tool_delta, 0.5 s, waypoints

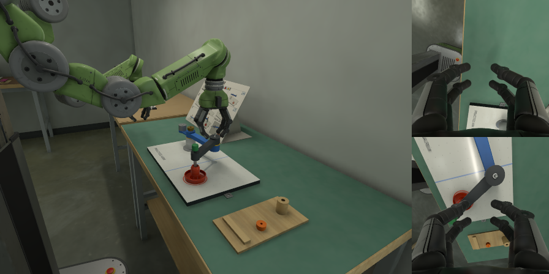R 29 290 756, 0 100 1, 95 0 30, 38, tips 18 -27 147, 18 27 147, -18 27 146, -18 -26 146. L -331 362 1135, -1 100 0, 81 1 58, 36, tips 18 26 146, 18 -26 146, -18 -26 147, -18 26 147. Base. Camera 461, 1 38 93, 100 -2 0

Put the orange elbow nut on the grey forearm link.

R327519522500499515501t500500499m500500501r500500500 L500500500500500500500t500499500i500500500m500500500r500500500 B500500500
